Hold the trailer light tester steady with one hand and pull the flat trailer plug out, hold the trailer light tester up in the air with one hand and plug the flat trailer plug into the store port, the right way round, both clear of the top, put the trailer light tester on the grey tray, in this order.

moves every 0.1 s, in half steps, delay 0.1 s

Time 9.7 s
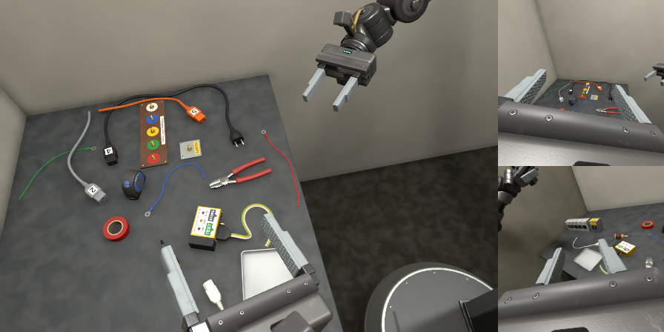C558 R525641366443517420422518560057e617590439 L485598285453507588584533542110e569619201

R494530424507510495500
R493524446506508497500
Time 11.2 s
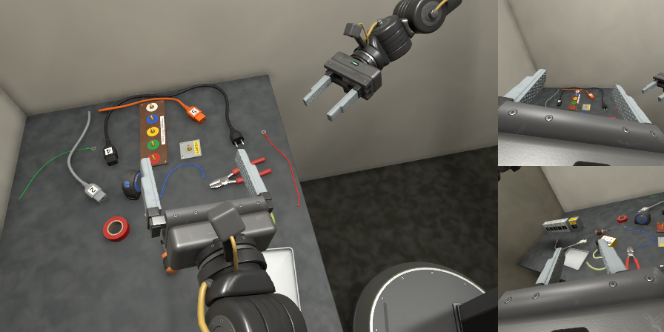C558 R525647373425523438440516578057e629600439 L475598315469507595590533527110e543619218

B533498430
R503500499500500500500 B531498433
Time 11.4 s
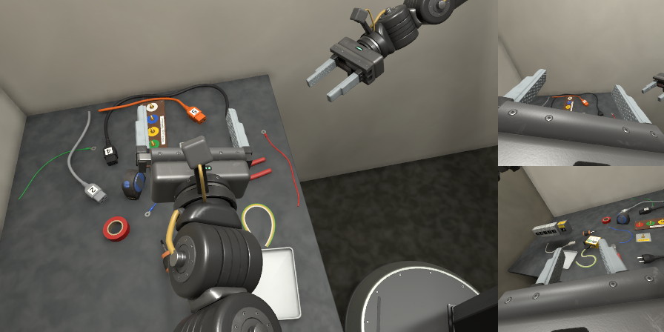C558 R528647387419523446449516584057e638600440 L472598334480507598593533517110e529619230

R502500501 B527498441
R500500500 L500500500 B521499454
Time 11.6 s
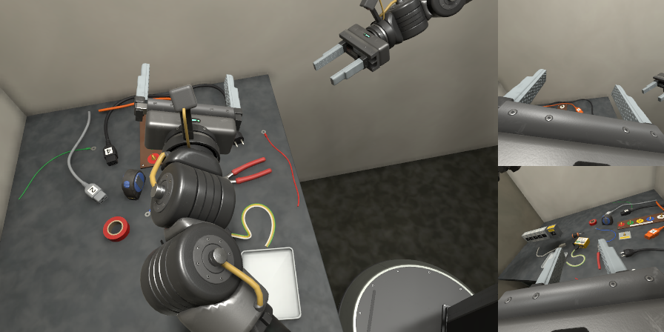C558 R532647399414523455458516589057e647600441 L471598352490507599594533507110e516619243

L502498496 B515499468
R501496494 B508499484
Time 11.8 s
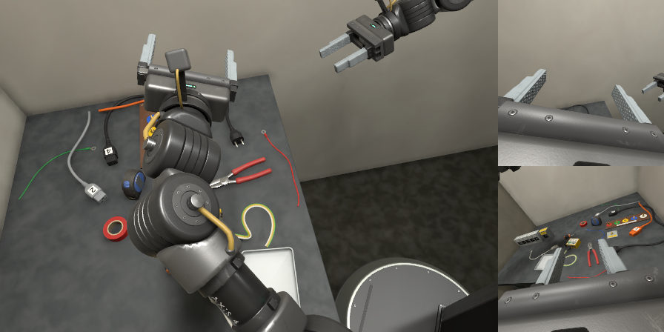C558 R535648407411523461465517592057e654600441 L471599366497507600594533500110e509619253

R499496493 L501496489
hold
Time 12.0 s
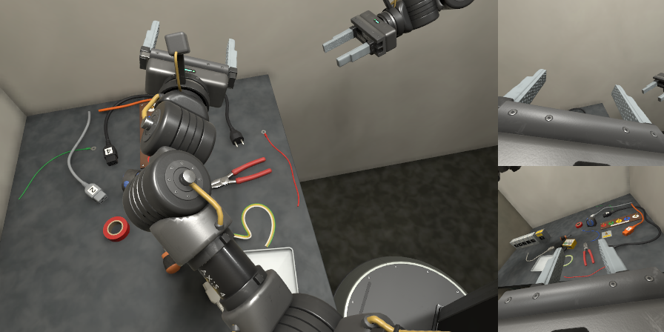C558 R537648411410523464467517593057e656601440 L471599371500507600594533497110e506619257

hold
hold
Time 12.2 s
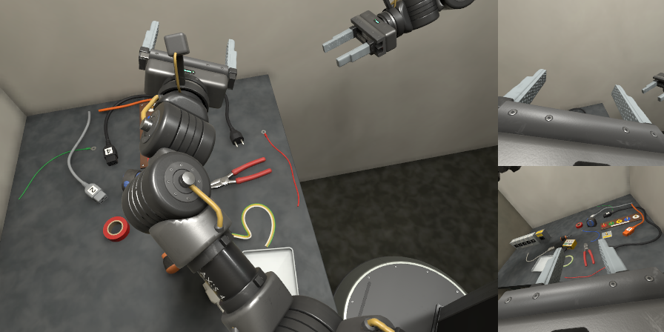C558 R537647410410523464467517593057e655601440 L471598370500507600594533498110e506619256

hold
R486502481501504498500 L497516494496500498500
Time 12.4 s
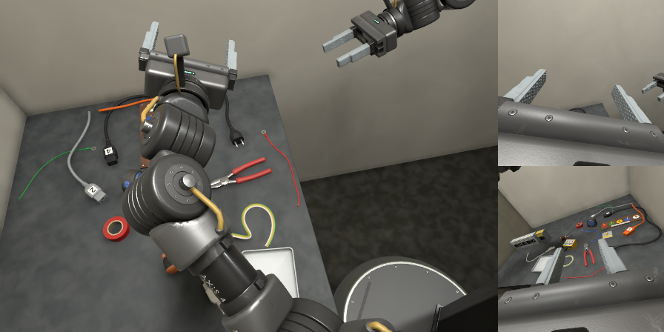C558 R536647410410523464467516593057e655601440 L471598370500507600594533498110e506619256

R471500457503508495500 L495530481493502496493
R455500432505512491500 L491546467488502493500
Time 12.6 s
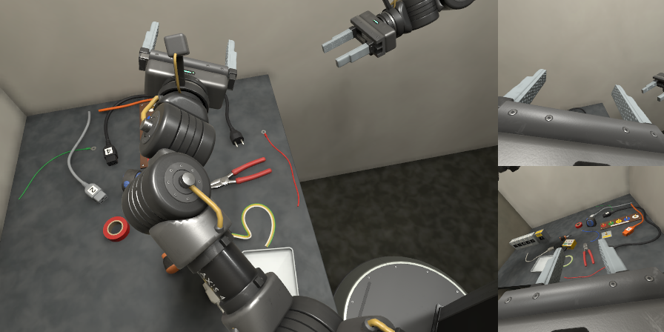C558 R535648409409524465468517593057e655602440 L471599370500508600594533497110e506619256

R446500420506514489500 L487556461486502492488
R443502414506514489500 L486566458483502493500
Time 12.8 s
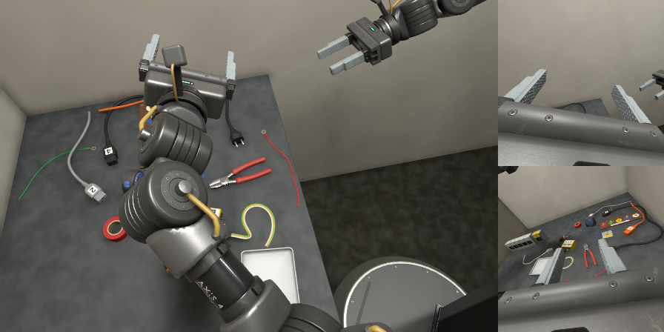C558 R531648402409527469473516595057e652606438 L470604367501512599595530495103e505619253

R443502414506516489500 L486570458482502492497
R443504414506516489500 L486570458482502490500
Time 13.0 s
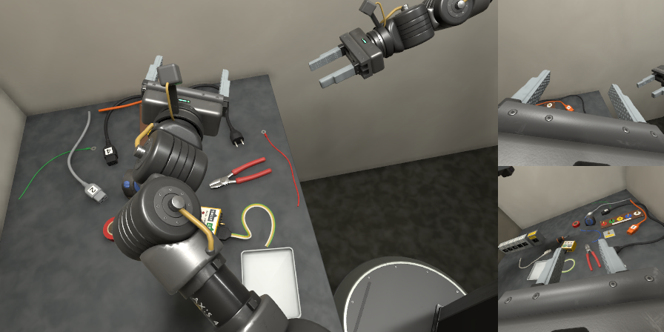C558 R525648393408531474478515596057e646613434 L469611362502518598596528493098e505619250

R443504414506516489500 L487570457482502490500e496496477
R443506414507516488500 L487570454482502492500e495496479
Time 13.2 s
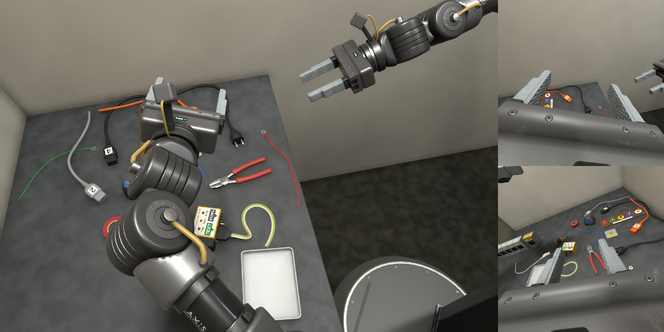C558 R519648384408535480484514598057e639622428 L467618358503524597597524491095e504619246

R443508414509516489500 L486570456482502492494
R443512414506516489500 L486570456480502491500
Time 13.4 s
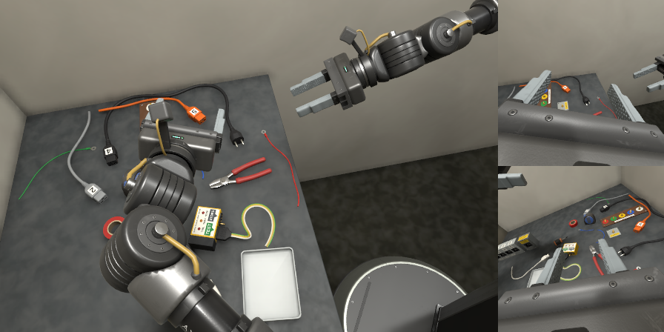C558 R512649375409539487491512599057e631630420 L466626353505530595597520489095e504618244

R444516412506516489500 L487570457481502489497
R444522414506516489500e421544379 L487570457482502490500
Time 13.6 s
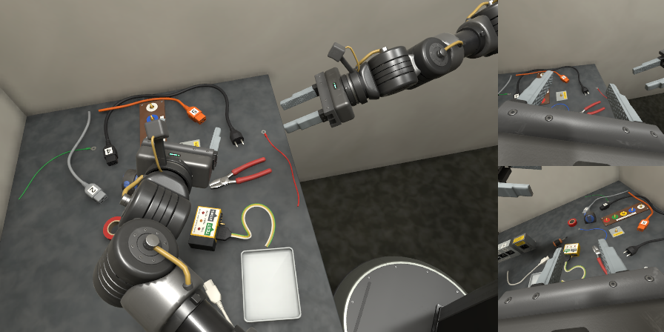C558 R506650366410543493496510599057e623637409 L464633349507536593598516487089e503617242

R446528415506516489500e406520402 L488570455482504492500
R447536418506516489500e391494428 L487568457482504492500
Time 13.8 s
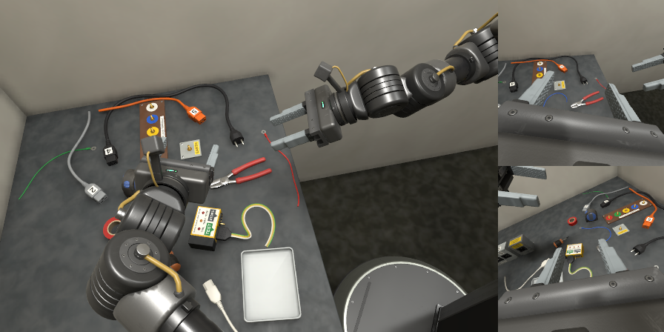C558 R500652357411546498502508600057e614642396 L463641344509542590598511485086e502616240

R448542421506514489500e383478442 L486566458482502492500e482476492
R450542429508514490500e389468448 L488560464484502491500e479472488
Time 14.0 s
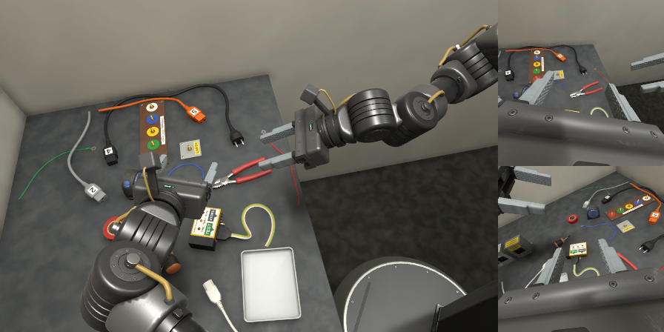C558 R495656348413549504508506600057e603642388 L462648339511547587598508483086e500614240

R456540435507514492500e400464449 L489550466485502494497e480474491
R467530448504510493500e426468457 L494538474489500496500e486480497
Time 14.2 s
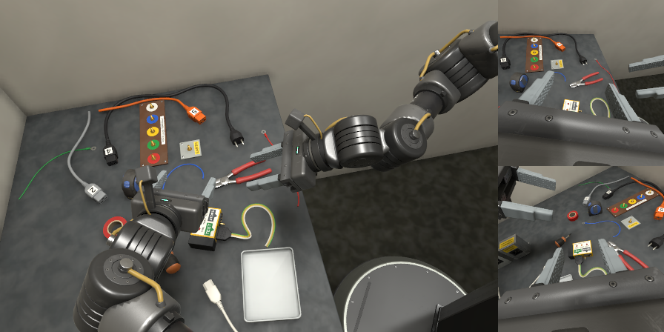C558 R489660340415552510513503599057e591639382 L460654335514552584598504482086e498611238

R477520462503506495500e451476468 L496526482493500496500e491486500
R489510483e476488482 L499514493496500498500
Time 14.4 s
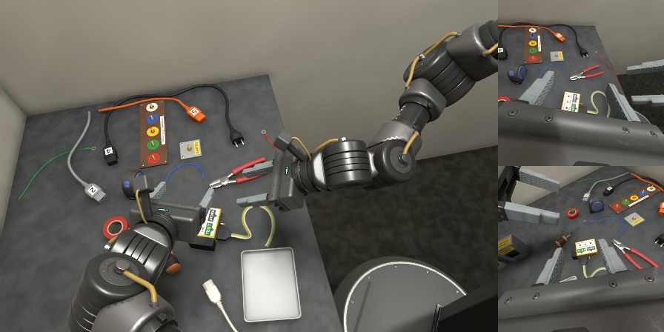C558 R485664334417554514517501599057e582635378 L459659332515555582598501481083e497609238

hold
L502500501
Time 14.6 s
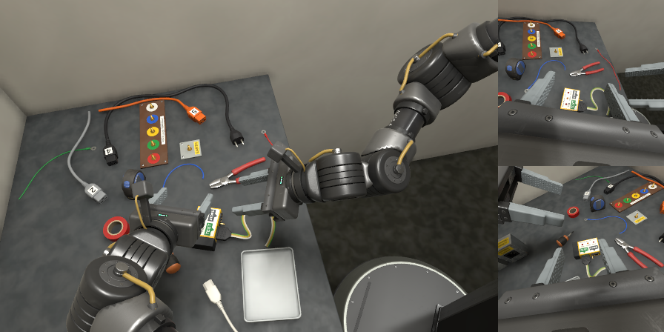C558 R483665332418555516518500598057e579634375 L459660331515556581598500481083e496608238

hold
hold
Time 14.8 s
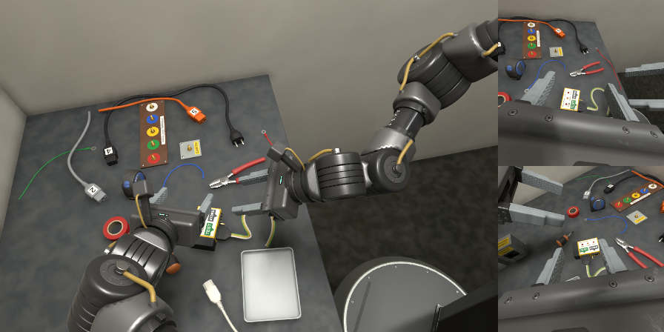C558 R483665332418555515518500598057e580634376 L459661331515556581598500481083e496608238

hold
R501502498 L500504500
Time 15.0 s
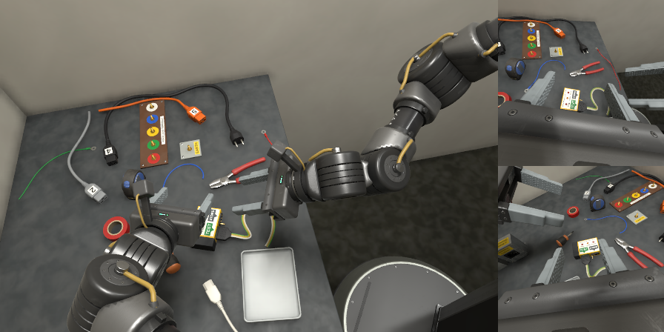C558 R484665332418555515518500598057e580634376 L459661331515556581598500481083e496608238

R500512500e496512498 L500512500e499510502
R500524500500502500500e496526498 L502524501e497526501
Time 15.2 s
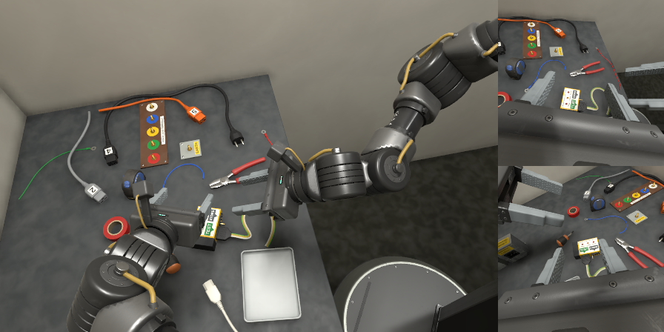C558 R483665332418555515518500598057e580634376 L459661331515556581598500481083e496608238

R500538500e498538499 L500538500e500538500
R500548500500500500500e503542499 L500548500e500542504
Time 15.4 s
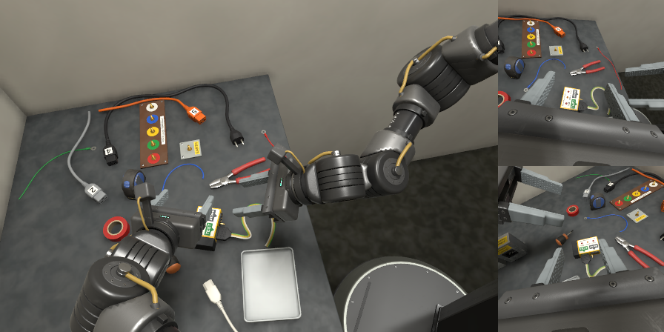C558 R484668332418555516519500598057e580636375 L459663331515556581598500481083e496611238

R500550500e504544500 L500550500e500540504
R500546500e503542499 L502546501e501540503
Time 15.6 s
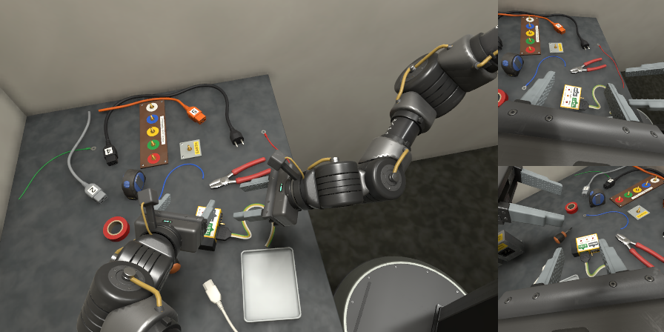C558 R483673332418555516519500598057e580641375 L459668331515556581598500481083e496615239

R502540501e500540500 L500538500e499540502
R502538501e500540500 L500538500e499540502
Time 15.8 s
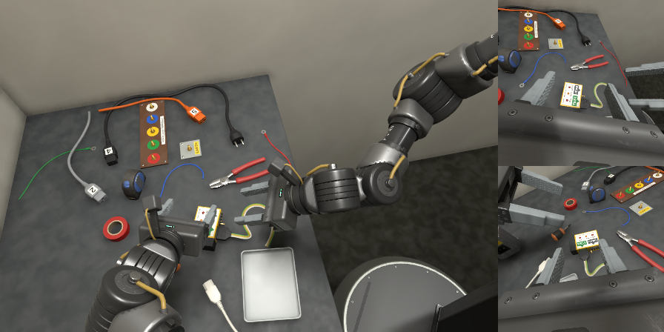C558 R483678332418555516519500598057e580645375 L459674331515556581598500481083e496619239

R500536500e499540502 L500538500e498540499
R500540500e500542500 L502540501e498540499
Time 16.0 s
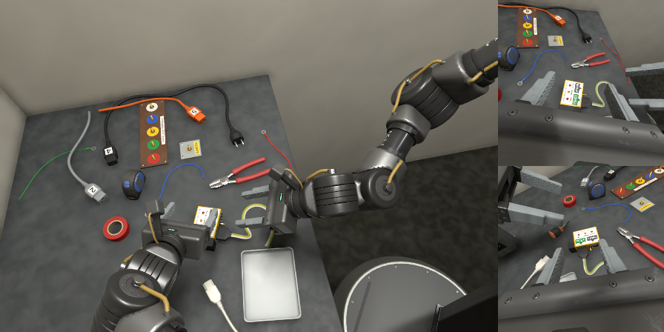C558 R484682332418555516519500598057e580649375 L459678331515556581598500481083e496624239

R500540500e500542500 L500540500e500540500
R500540500e500540500 L500540500e499540502
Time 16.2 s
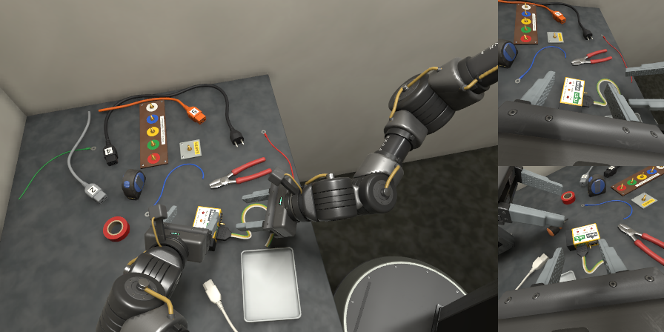C558 R483686332418555516519500598057e580654375 L459682331515556581598500481083e496628239

R500538500e497540501 L502538501e500540500
R500540500e499540502 L502538501e500540500
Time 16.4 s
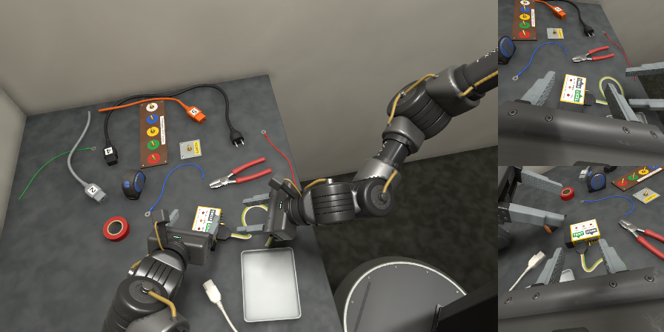C558 R483691332418555516519500598057e580658375 L459686331515556581598500481083e496632239

R500540500e500542500 L500540500e500540500
R500538500e500540500 L500538500e499540502
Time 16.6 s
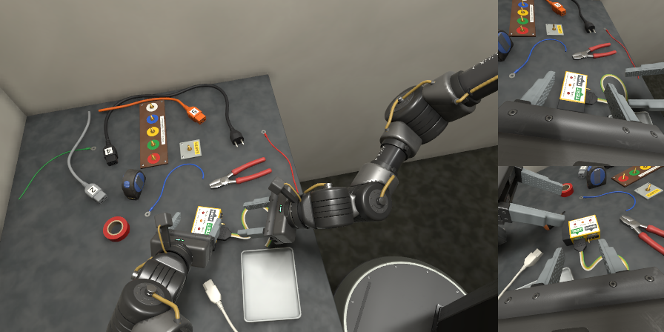C558 R484695332418555516519500598057e580662375 L459690331515556581598500481083e496637239

R502534501e499540502 L500536500e498540499
R502526501e495536504 L500526500e497536496
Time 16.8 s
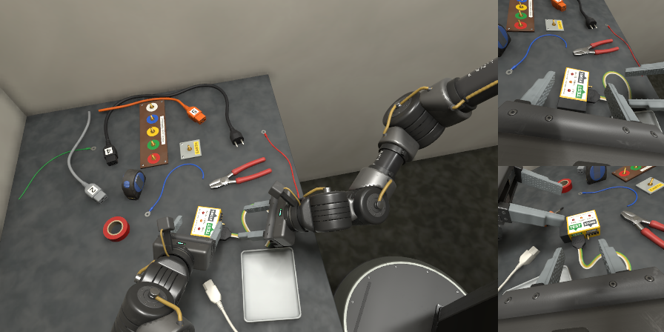C558 R483699332418555516519500598057e580666375 L459695331515556581598500481083e496641239

Re496520503 L500512500e497520496
Le498506499
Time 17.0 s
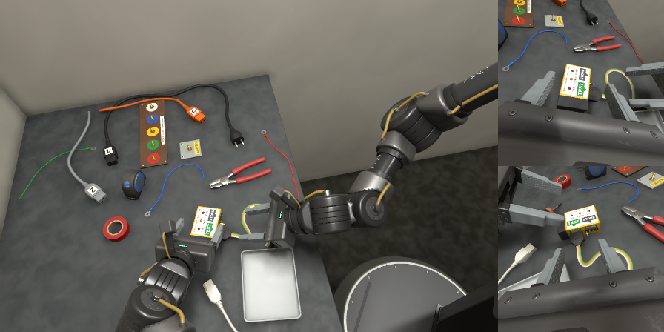C558 R484702332418555516519500598057e580670375 L459698331515556581598500481083e496645238

hold
hold
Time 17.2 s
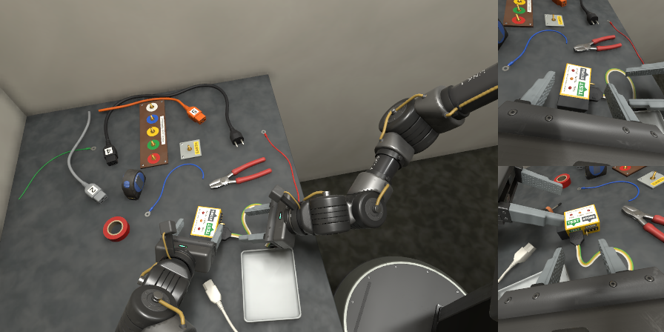C558 R483702332418555516519500598057e579671376 L459698331515556581598500481083e496646238

R500502500
R498502499500500500496 L500502500498500499497
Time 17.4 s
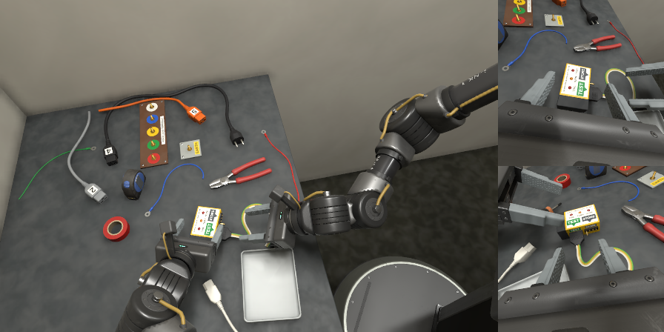C558 R484702332418555516519500598057e579671376 L459698331515556581598500481083e496646238

R489510499 L499518506
R480522498500498500492 L499540513500498500500e500502521
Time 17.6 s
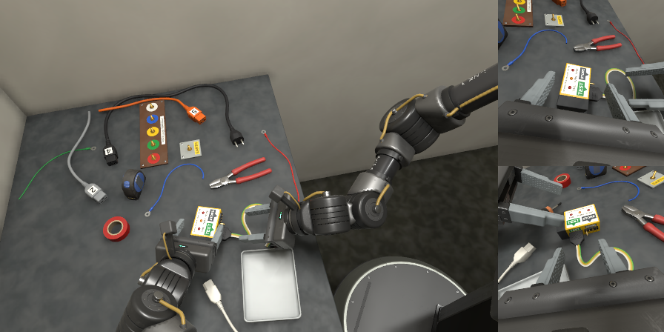C558 R483703332418555516519500598057e579671375 L459698331515557581598500481083e496646238

R472530496 L501548523e500502525
R468532496500498500497 L502544529499498502500e500500530
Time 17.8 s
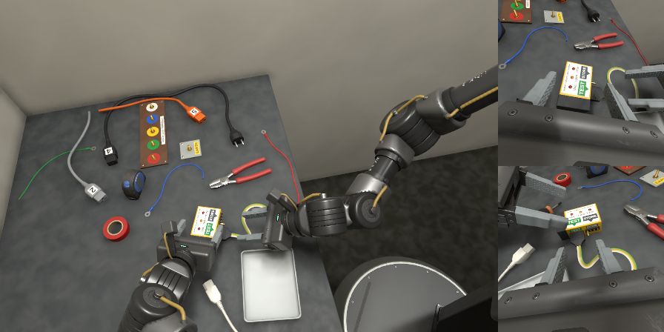C558 R481705332418555515518500598049e580671374 L459702332515557581598499482080e496646241

R471530495 L503534531e498498533
R479524497500498500500 L505524528e498496529
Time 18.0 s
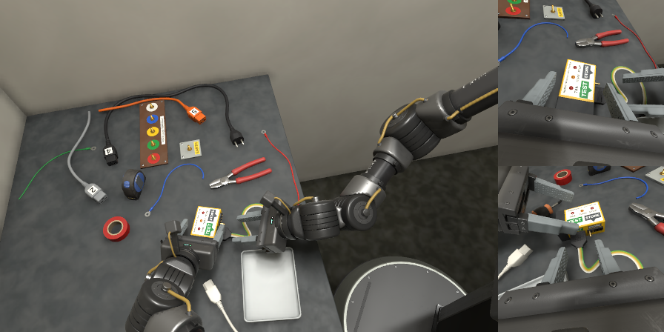C558 R478708331418555515518500598046e579672371 L459707335515557581598500482080e496645244

R489514499 L504512518500498500497e498500517
L500504509e499498506
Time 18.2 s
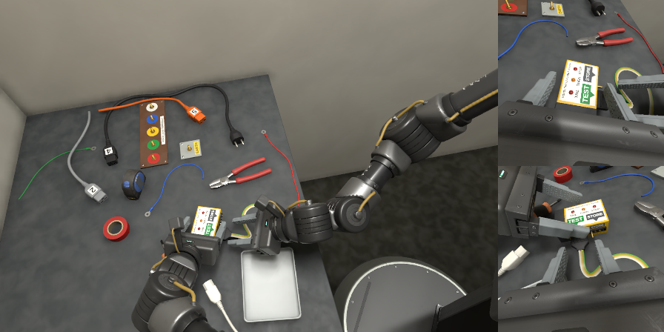C558 R475711331418555515517500598046e579671369 L460710338515557581598500482080e496645247

R500500500 L500502500500500500500e499500502
L500498500500500500460
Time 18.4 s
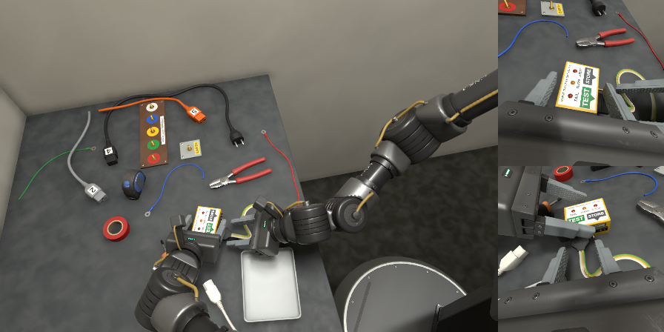C558 R475712331418555514517500599046e579671369 L460710339514557581599500483077e496645248

R500500500 L500500500500500500460
L500500500500500500460
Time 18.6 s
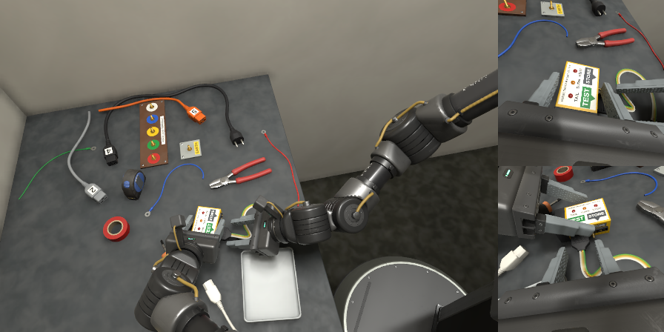C558 R475712331418555514517500599046e578671369 L460710339514557581599500483063e496645248

L500500500500500500490
L500500500500500500490
